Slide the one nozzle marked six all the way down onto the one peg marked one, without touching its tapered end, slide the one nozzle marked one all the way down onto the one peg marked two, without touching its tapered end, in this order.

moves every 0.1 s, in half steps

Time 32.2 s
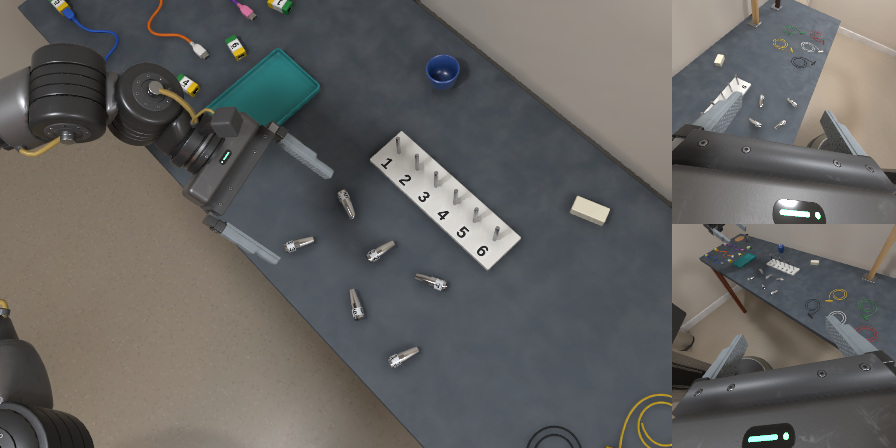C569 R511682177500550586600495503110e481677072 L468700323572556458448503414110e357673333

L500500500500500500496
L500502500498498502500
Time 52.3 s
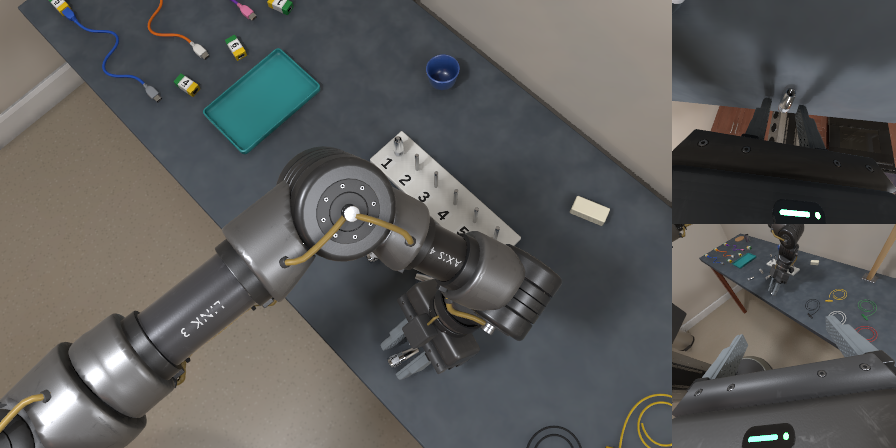C569 R511682177500550586600495503110e481677072 L491759290443577471545499411030e481665313

hold
L500500500500500500494
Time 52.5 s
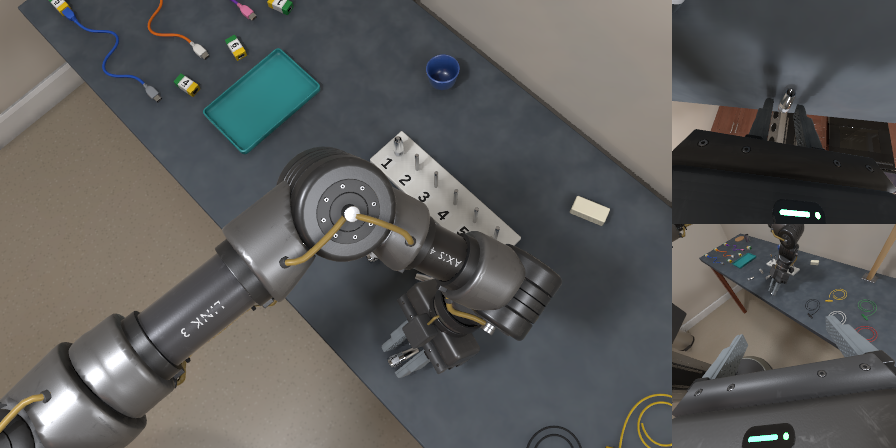C569 R511682177500550586600495503110e481677072 L491759290443576471545499411024e481665313

hold
L500500498500500500494
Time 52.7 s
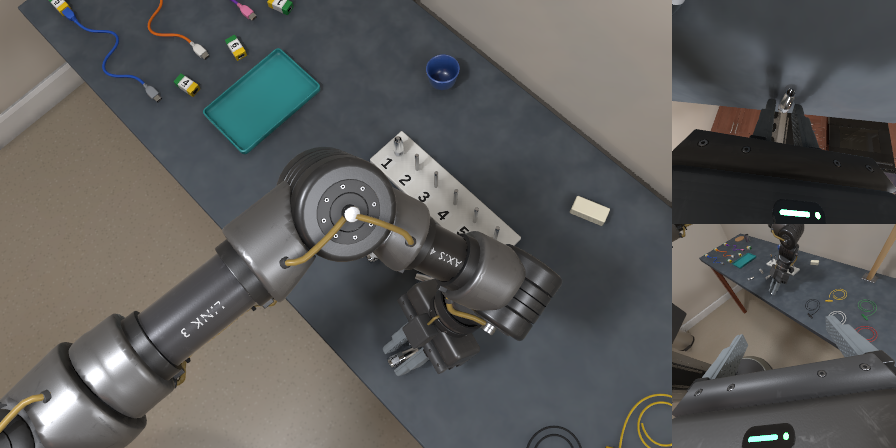C569 R511682177500550586600495503110e481677072 L491759290443576471545499411018e481666313

hold
L498500500500500500494
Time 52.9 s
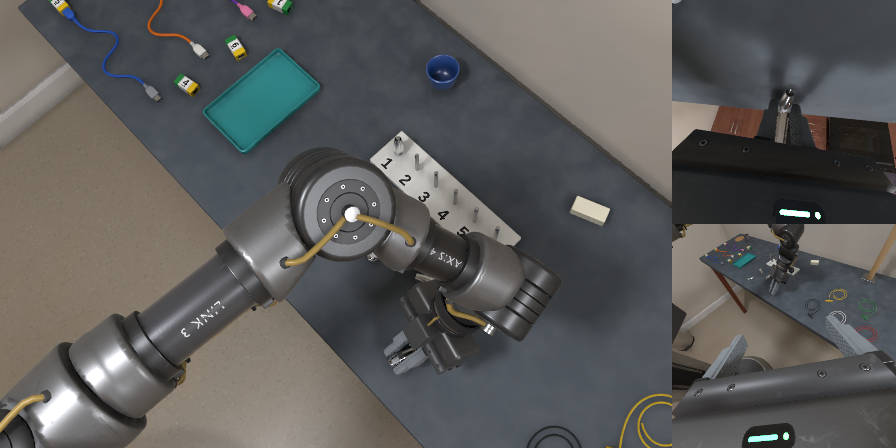C569 R511682177500550586600495503110e481677072 L491759290443576471545499411015e481666313

hold
L500500500500500500494
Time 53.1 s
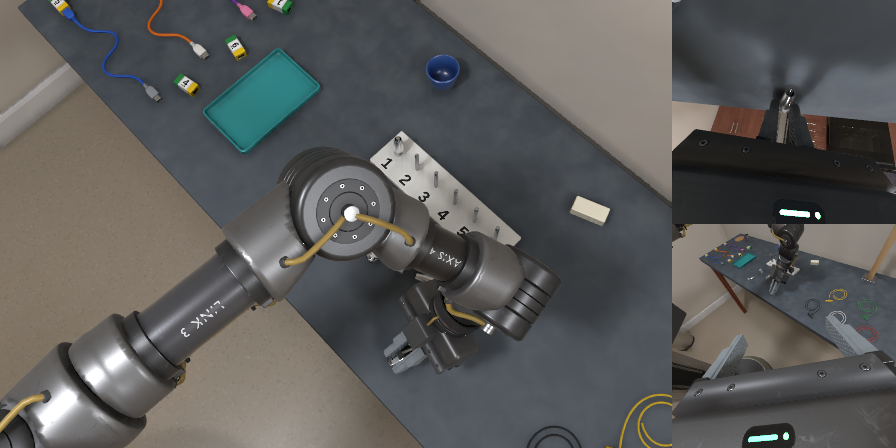C569 R511682177500550586600495503110e481677072 L490759290443576471545499411015e481666313

hold
hold
L500498500
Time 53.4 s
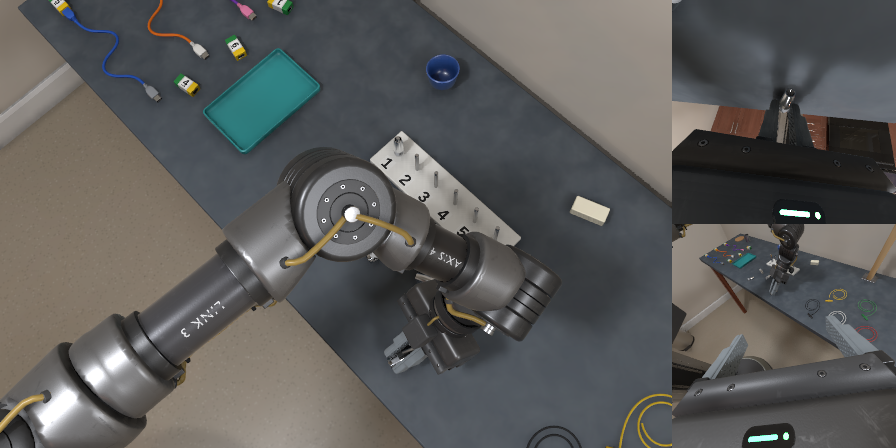C569 R511682177500550586600495503110e481677072 L491759290443576471545499411015e481666313

L500488500
L500478500
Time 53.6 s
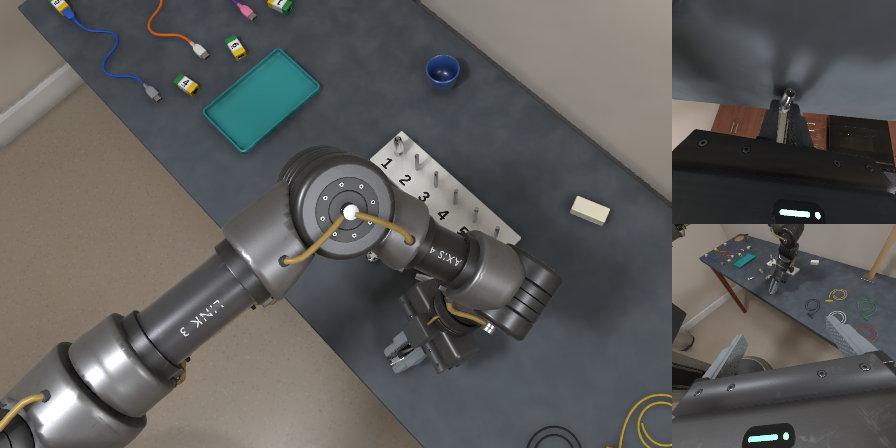C569 R511682177500550586600495503110e481677072 L491757290443576471545499411015e480665313

L500462500
L498452500
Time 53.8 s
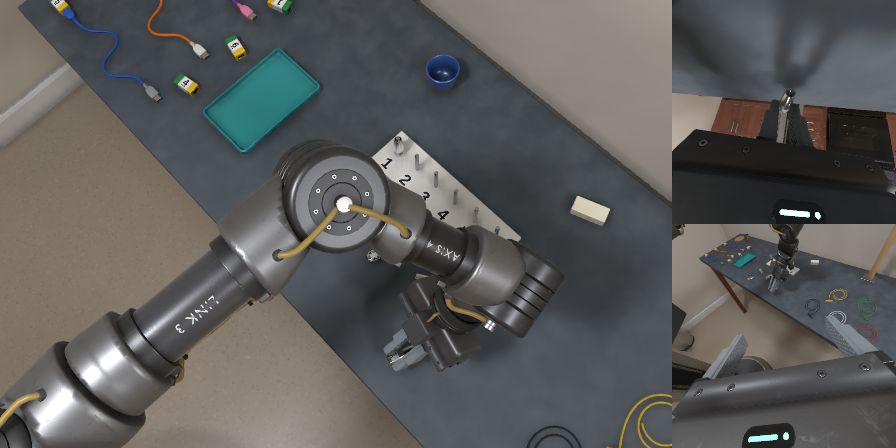C569 R511682177500550586600495503110e481677072 L491753290443577471545499411015e480662314

L498458500
L498472500e498476498
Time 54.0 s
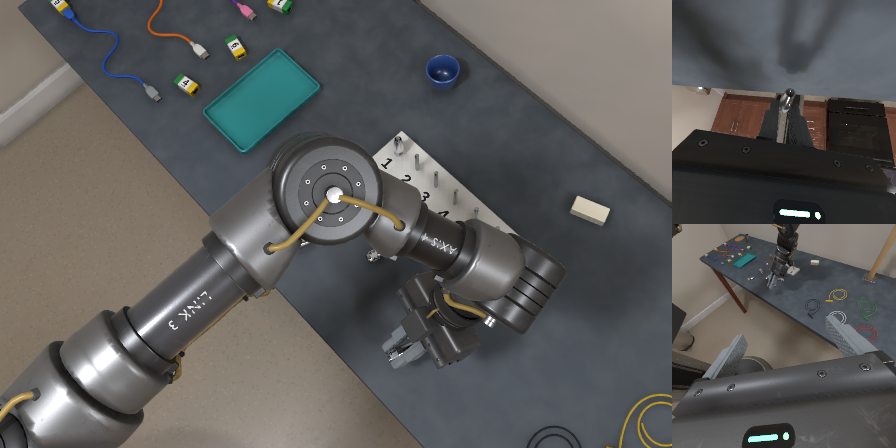C569 R511682177500550586600495503110e481677072 L490748290443577471545499411015e478659315

L500486498
hold
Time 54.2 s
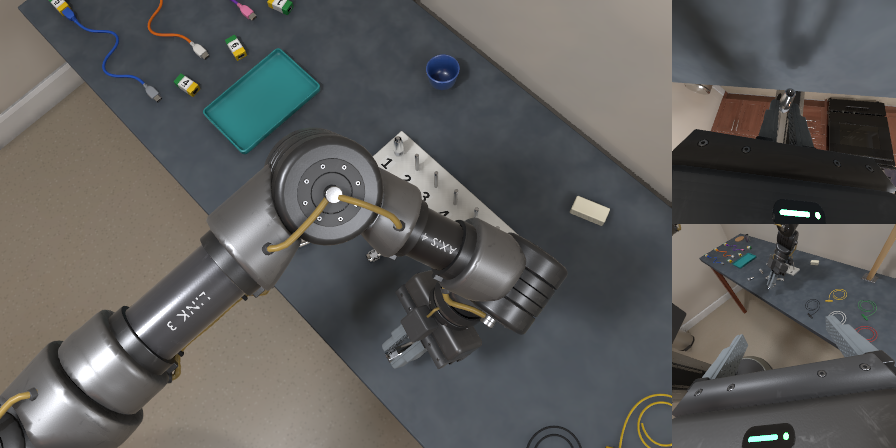C569 R511682177500550586600495503110e481677072 L491747290443576471545499411015e479657315

hold
hold
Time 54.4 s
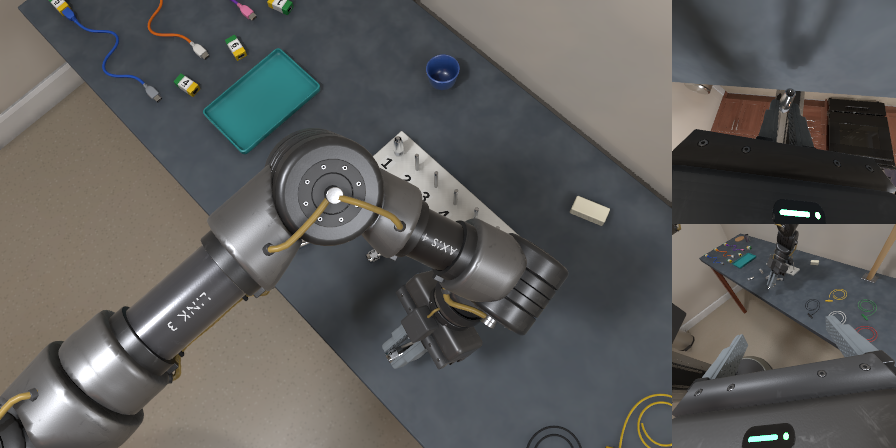C569 R511682177500550586600495503110e481677072 L491747290443576471545499411015e479657314

L500498504498498496500
L501494510493494491500
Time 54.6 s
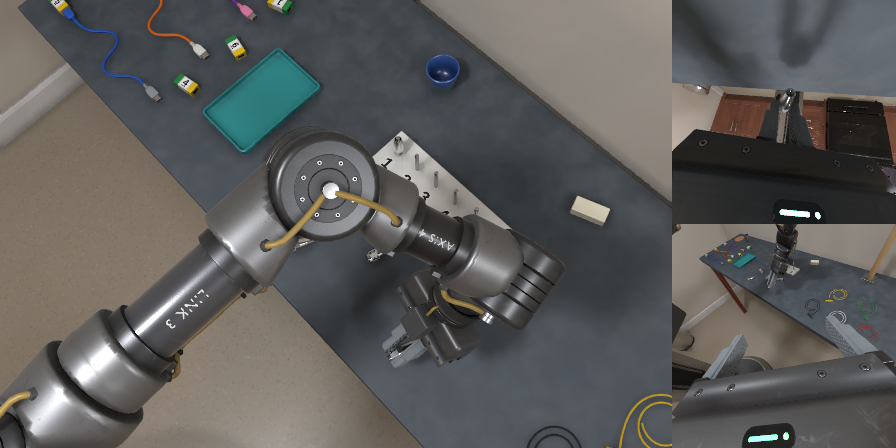C569 R511682177500550586600495503110e481677072 L491747290444577469546497411015e478657315

L502490516486490483500
L502488524482486478500
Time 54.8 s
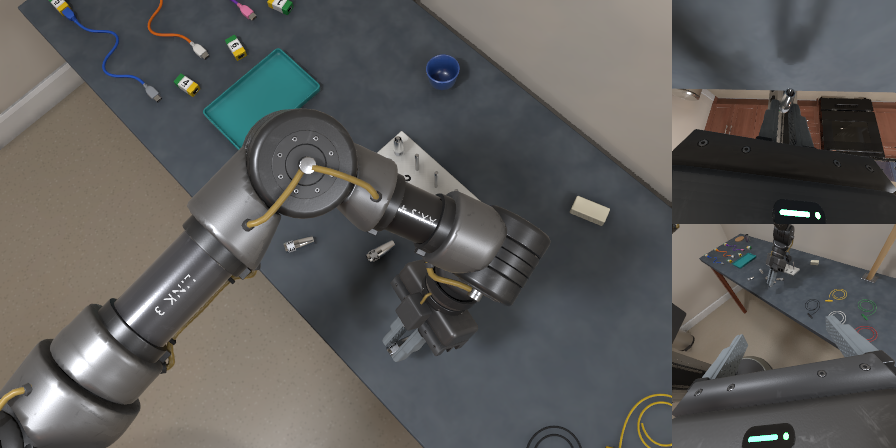C569 R511682177500550586600495503110e481677072 L491746292451579462549489414015e473657321

L503486530483484472500
L503484534485484469500
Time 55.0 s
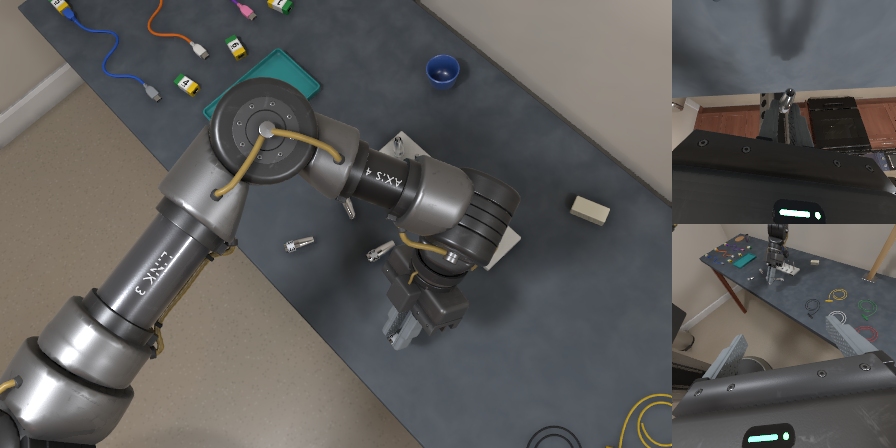C569 R511682177500550586600495503110e481677072 L491744296463581455552478418015e464657328

L504486538489484467500
L506488542493484467500
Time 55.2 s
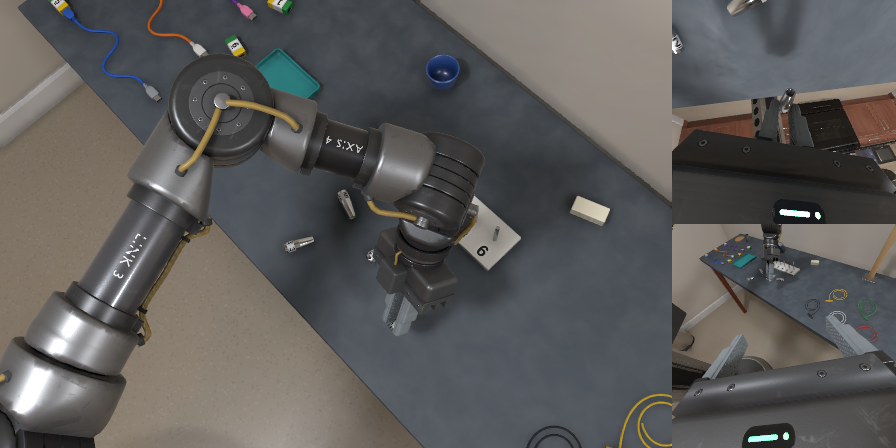C569 R511682177500550586600495503110e481677072 L492743300476583449554468422015e453658335

L507488548495484466500
L507488552499486466500
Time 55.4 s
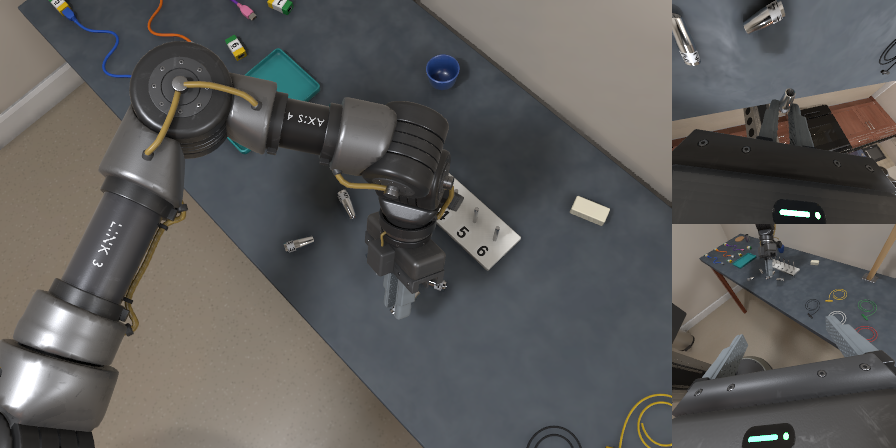C569 R511682177500550586600495503110e481677072 L493742306490584447554460426015e443661341

L508488556502486466500
L508490557504484465500
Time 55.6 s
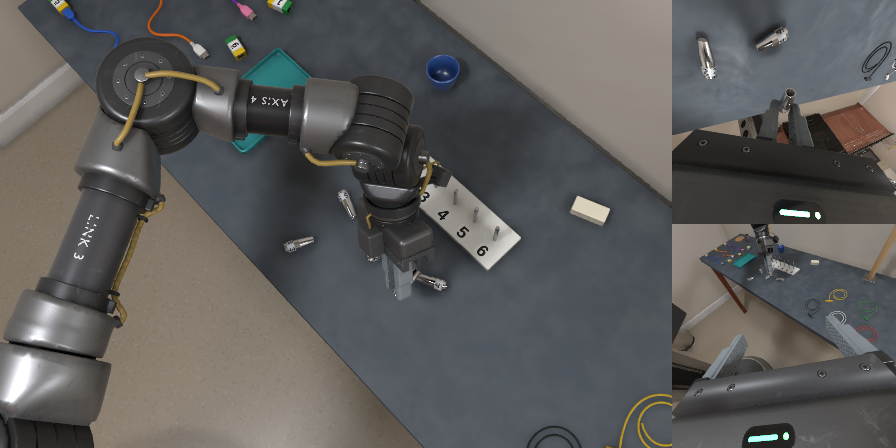C569 R511682177500550586600495503110e481677072 L494741312504585448552454428015e433664344

L508492559509484467500
L508492559511484469500
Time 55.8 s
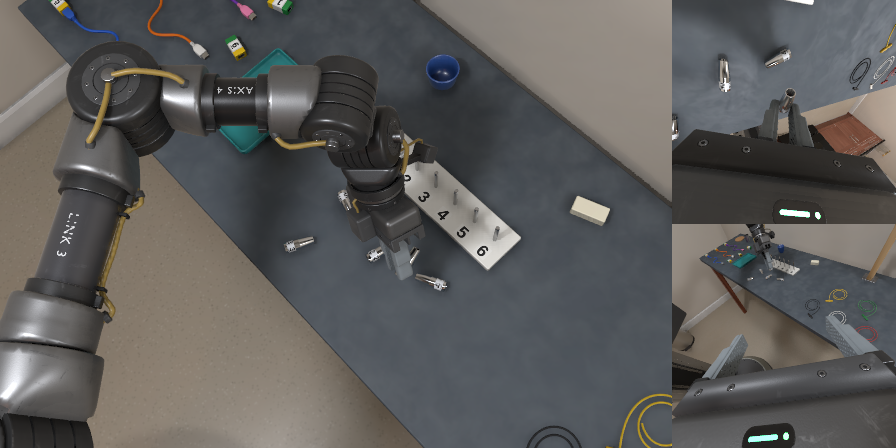C569 R511682177500550586600495503110e481677072 L495740319518586452550450430015e423668347

L508494559513484469500
L508496561517484468500
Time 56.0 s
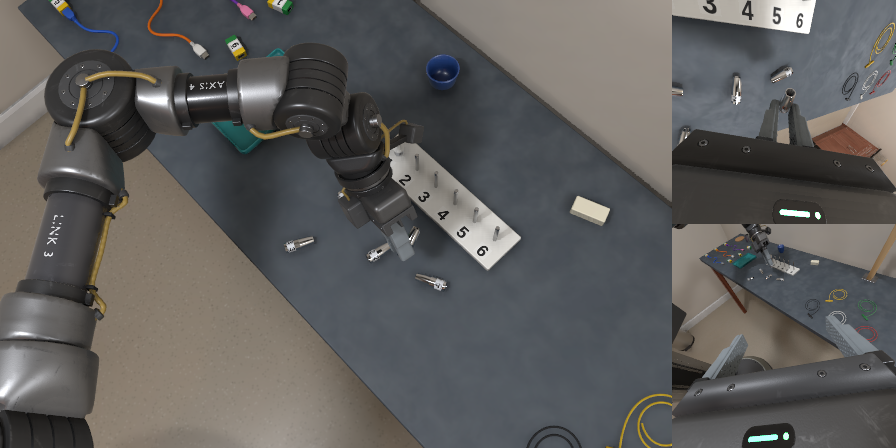C569 R511682177500550586600495503110e481677072 L496739325531585458548448430015e415673348

L508496559519484470500
L508496557521484472500
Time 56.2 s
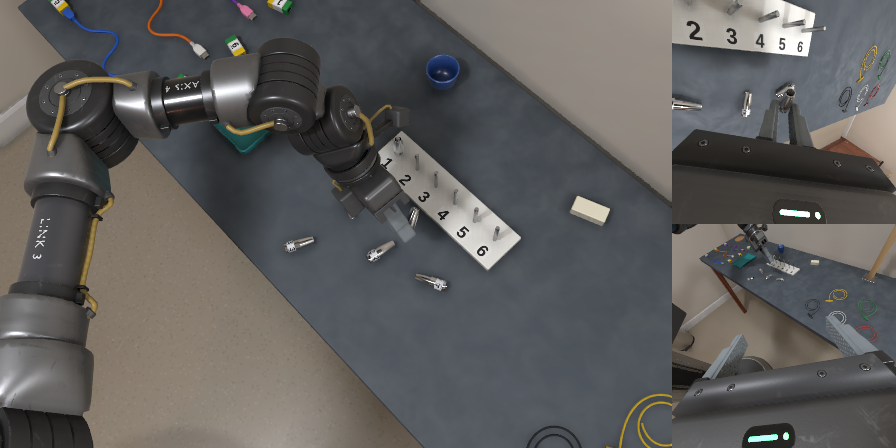C569 R511682177500550586600495503110e481677072 L497739332543584466547447429015e408677348

L508496556523486473500
L507498552526484475500
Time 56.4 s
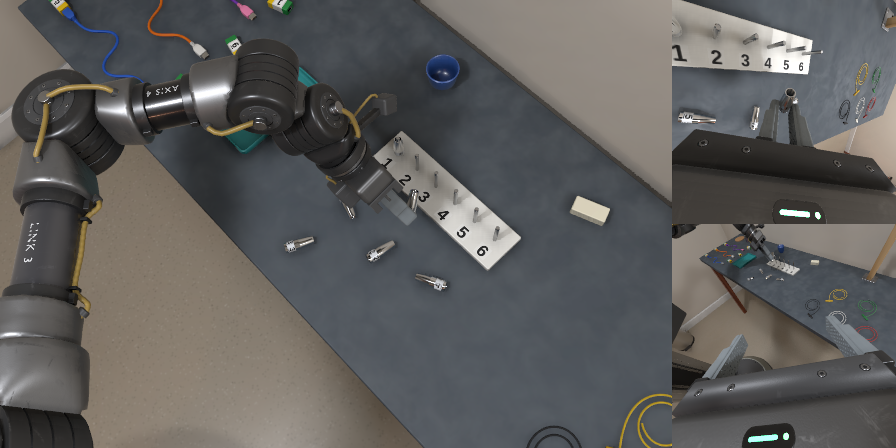C569 R511682177500550586600495503110e481677072 L497738338552582476545450426015e402681347

L507500548526484479500
L507500546528484481500
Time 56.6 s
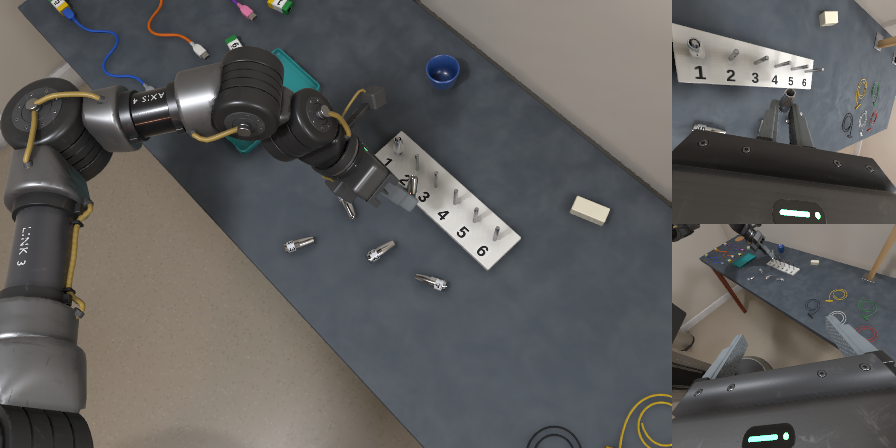C569 R511682177500550586600495503110e481677072 L498739343560579488546454424015e397684346

L506502542530484483500e469526491
L506502538531484487500e475524493
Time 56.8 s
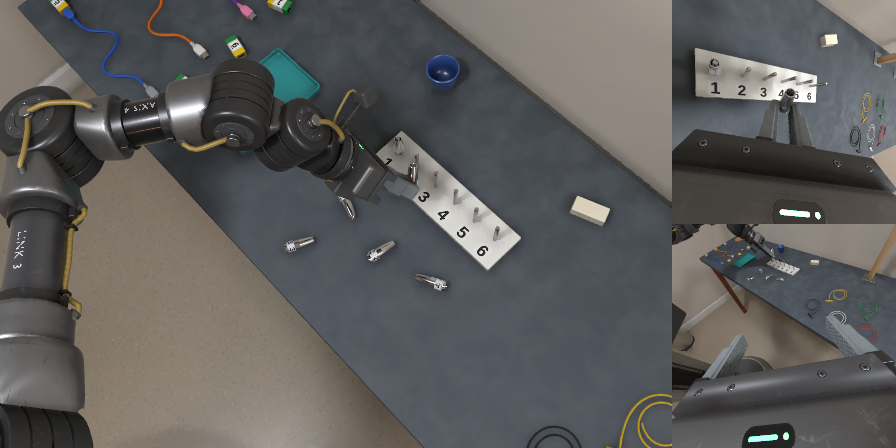C569 R511682177500550586600495503110e481677072 L499739348565576501548460422015e393686345

L505500534533484491500e485514495
L503502532533484493500
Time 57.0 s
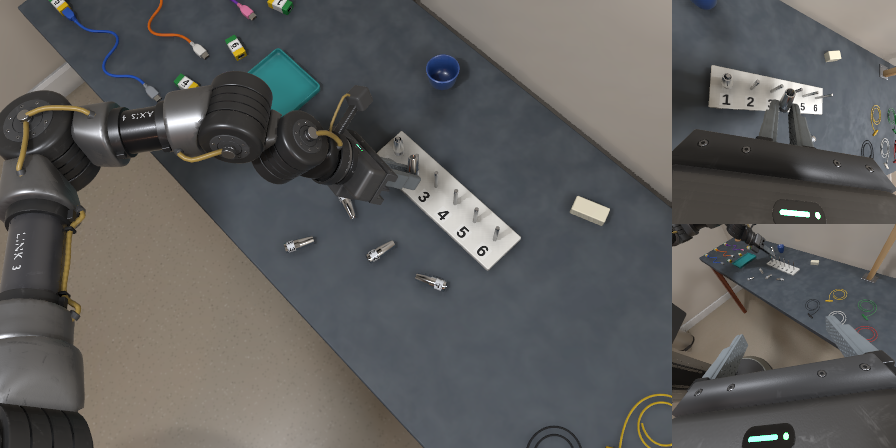C569 R511682177500550586600495503110e481677072 L500739352567573515552468421015e392688345

L505502528534484495500
L505504526534484499500
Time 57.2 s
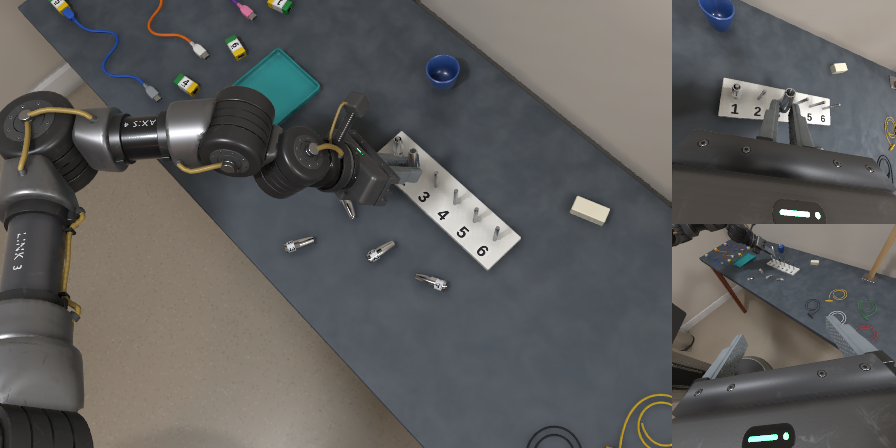C569 R511682177500550586600495503110e481677072 L500739355566570528557478421015e391688345

L503504526534482502500
L502504524533482505500
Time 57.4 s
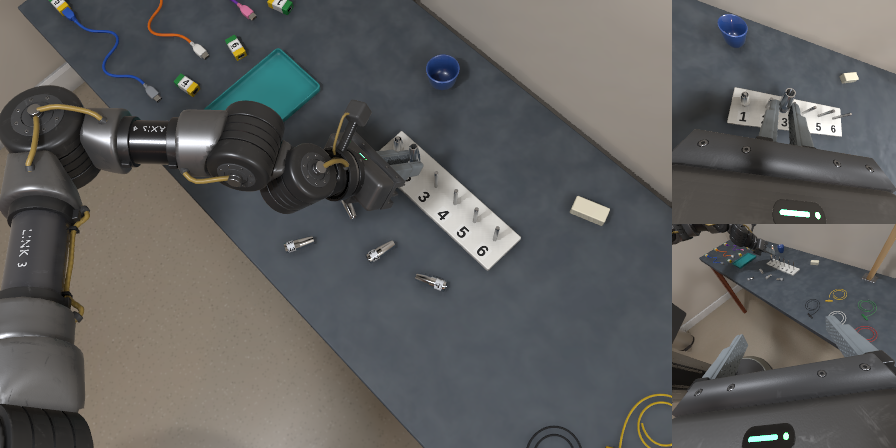C569 R511682177500550586600495503110e481677072 L500740358563566541562488423015e394686346

L503506526527486505500e537466508
L503510526521488506500e535468510
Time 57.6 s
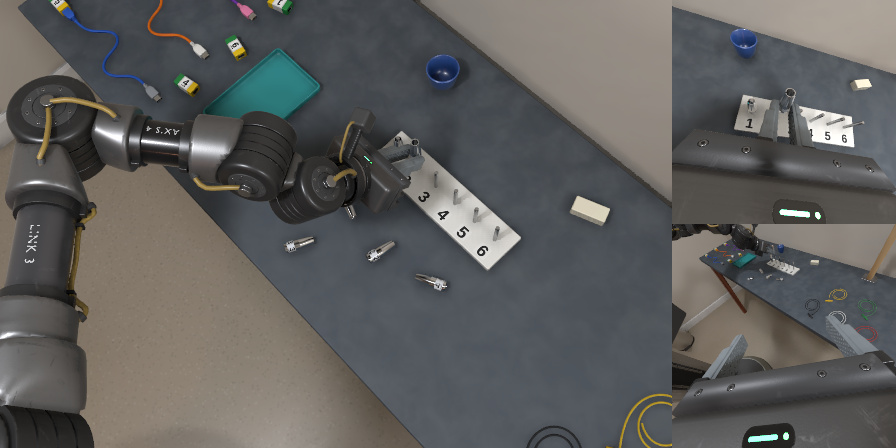C569 R511682177500550586600495503110e481677072 L501741361559563550566497425015e398683347

L502510518e525476506
L501508510e508486503
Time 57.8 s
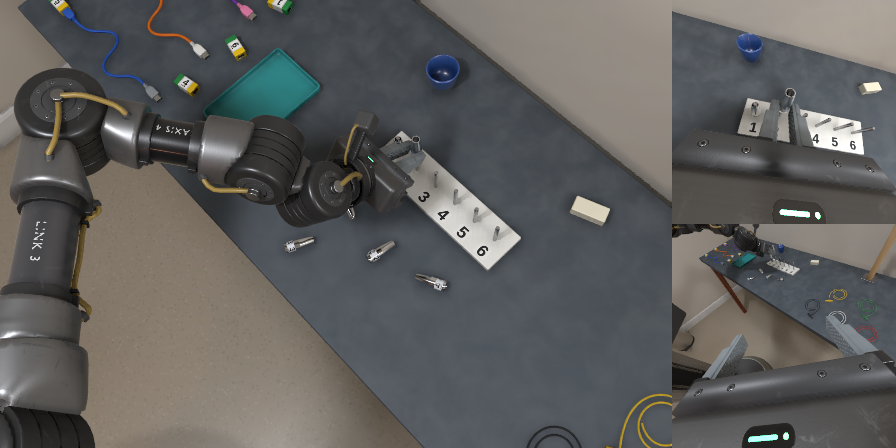C569 R511682177500550586600495503110e481677072 L501742362558562553568500426015e401680347

hold
L500500500
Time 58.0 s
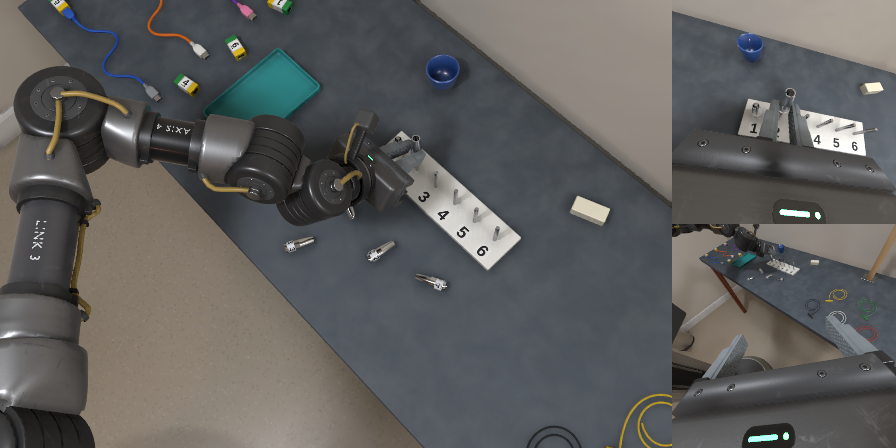C569 R511682177500550586600495503110e481677072 L501742363558562553567500426015e401679347

hold
hold
L500502500502500500500
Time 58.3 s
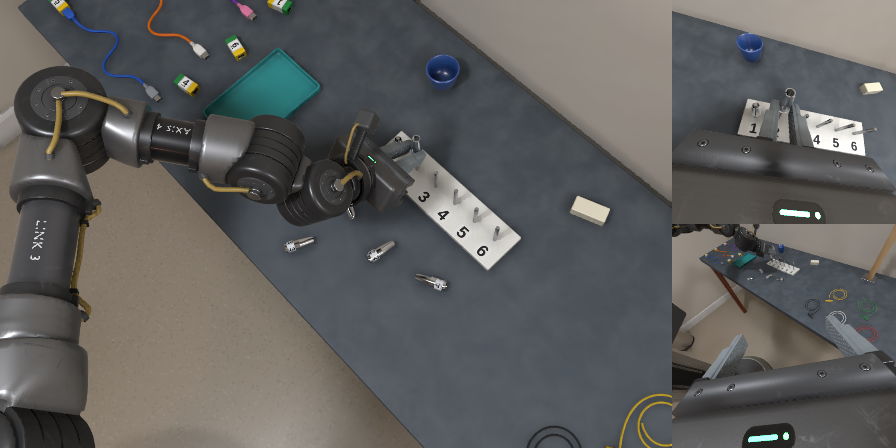C569 R511682177500550586600495503110e481677072 L501742362558562553567500426015e401679347

L500504500
L500506498e508486501
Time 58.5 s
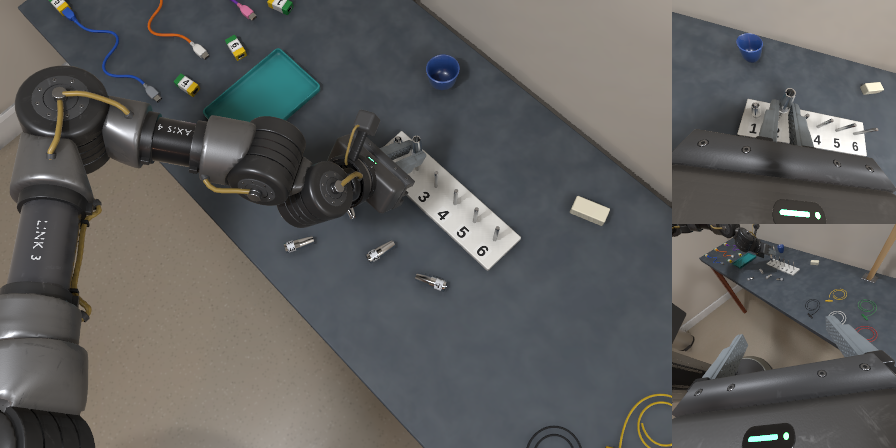C569 R511682177500550586600495503110e481677072 L501743362558562553567500426015e401679347

L500506500
L500508500500500502500
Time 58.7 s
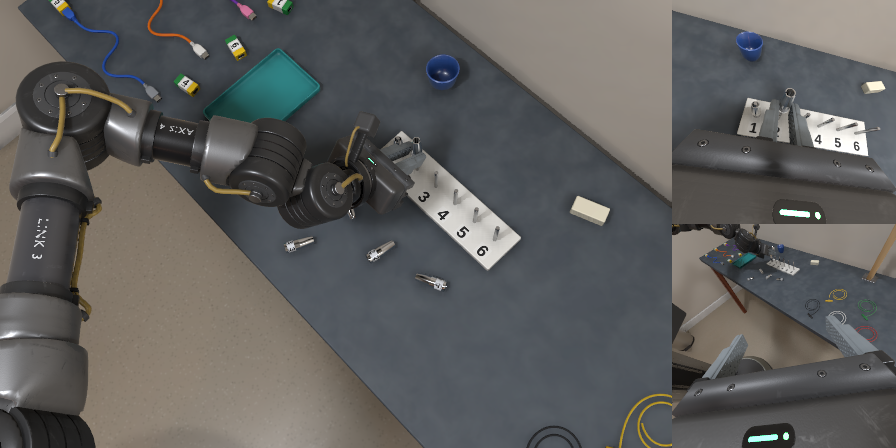C569 R511682177500550586600495503110e481677072 L501744362558562553568500426015e402677348

L500508500
L500510498
